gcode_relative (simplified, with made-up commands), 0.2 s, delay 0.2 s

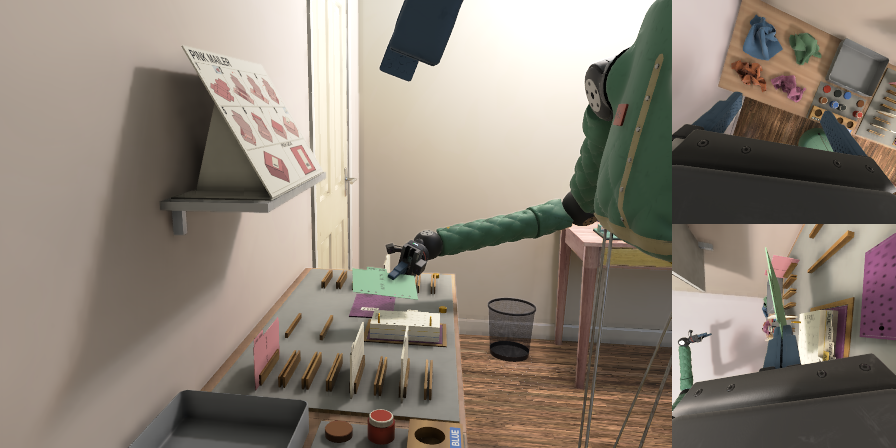R 577 -359 131, 51 83 -22, 20 -36 -91, 0. L 586 762 604, 36 2 -93, 4 -100 0, 110. Base. Camera 599 1050 573, 9 -97 -21, -100 -9 -1

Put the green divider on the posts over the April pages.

T1 G91 G1 X-20.5 Y23.6 Z-8.4 A3.4 B3.3 C-3.9 S0.0
T2 G91 G1 X-0.1 Y0.3 Z-0.2
